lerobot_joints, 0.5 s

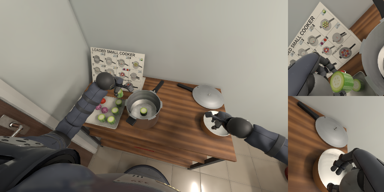R joints 48 64 -80 119 22 -67 85, 472 -285 131, 0 0 -100, 96 -26 0, 26, tips 15 27 125, 24 68 125, 7 67 126, -10 40 66, -21 39 59. L joints 14 31 -15 120 12 -92 23, 501 282 200, -1 18 -98, -100 -5 0, 26, tips 15 -19 124, 15 -74 125, 6 -45 63, -10 -42 56, -22 -42 51. Torso joints 823. Base. Camera 122 20 727, 58 16 -80, 26 -96 0
{"right_j1.pos": 47.9, "right_j2.pos": 63.8, "right_j3.pos": -79.8, "right_j4.pos": 118.8, "right_j5.pos": 22.0, "right_j6.pos": -67.5, "right_j7.pos": 85.4, "right_grip.pos": 27, "right_thumb_x.pos": 15.2, "right_thumb_y.pos": 26.8, "right_thumb_z.pos": 124.8, "right_index_x.pos": 23.6, "right_index_y.pos": 67.5, "right_index_z.pos": 125.5, "right_middle_x.pos": 6.5, "right_middle_y.pos": 67.2, "right_middle_z.pos": 125.6, "right_ring_x.pos": -9.9, "right_ring_y.pos": 40.0, "right_ring_z.pos": 65.8, "right_little_x.pos": -21.0, "right_little_y.pos": 38.7, "right_little_z.pos": 59.5, "left_j1.pos": 13.7, "left_j2.pos": 30.9, "left_j3.pos": -14.9, "left_j4.pos": 120.3, "left_j5.pos": 11.8, "left_j6.pos": -92.3, "left_j7.pos": 23.0, "left_grip.pos": 27, "left_thumb_x.pos": 15.3, "left_thumb_y.pos": -19.1, "left_thumb_z.pos": 123.8, "left_index_x.pos": 15.3, "left_index_y.pos": -74.4, "left_index_z.pos": 125.2, "left_middle_x.pos": 6.2, "left_middle_y.pos": -44.8, "left_middle_z.pos": 62.8, "left_ring_x.pos": -10.0, "left_ring_y.pos": -42.4, "left_ring_z.pos": 56.0, "left_little_x.pos": -21.9, "left_little_y.pos": -41.9, "left_little_z.pos": 50.7, "t1.pos": 823.4, "forward.pos": 0.0, "left.pos": 0.0, "turn_left.pos": 0.0}

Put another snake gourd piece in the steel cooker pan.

{"right_j1.pos": 47.9, "right_j2.pos": 63.8, "right_j3.pos": -79.8, "right_j4.pos": 118.9, "right_j5.pos": 22.0, "right_j6.pos": -67.6, "right_j7.pos": 85.5, "right_grip.pos": 27, "right_thumb_x.pos": 15.3, "right_thumb_y.pos": 26.6, "right_thumb_z.pos": 124.8, "right_index_x.pos": 23.6, "right_index_y.pos": 67.1, "right_index_z.pos": 125.4, "right_middle_x.pos": 6.5, "right_middle_y.pos": 67.2, "right_middle_z.pos": 125.6, "right_ring_x.pos": -9.9, "right_ring_y.pos": 40.3, "right_ring_z.pos": 65.3, "right_little_x.pos": -20.6, "right_little_y.pos": 38.6, "right_little_z.pos": 59.4, "left_j1.pos": 17.4, "left_j2.pos": 20.0, "left_j3.pos": -27.7, "left_j4.pos": 123.1, "left_j5.pos": -1.6, "left_j6.pos": -101.9, "left_j7.pos": 30.2, "left_grip.pos": 11, "left_thumb_x.pos": 15.9, "left_thumb_y.pos": -28.7, "left_thumb_z.pos": 122.1, "left_index_x.pos": 16.3, "left_index_y.pos": -64.1, "left_index_z.pos": 123.3, "left_middle_x.pos": 6.2, "left_middle_y.pos": -44.8, "left_middle_z.pos": 62.7, "left_ring_x.pos": -10.1, "left_ring_y.pos": -42.6, "left_ring_z.pos": 55.9, "left_little_x.pos": -21.4, "left_little_y.pos": -41.5, "left_little_z.pos": 50.9, "t1.pos": 823.5, "forward.pos": 0.0, "left.pos": 0.0, "turn_left.pos": 0.0}
